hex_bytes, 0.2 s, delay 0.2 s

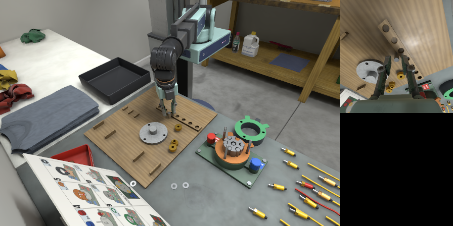R -38 531 592, 0 100 0, 95 0 30, 27. Camera 581, -4 68 74, 100 6 0

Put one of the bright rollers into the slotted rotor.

800800800800800800EAD
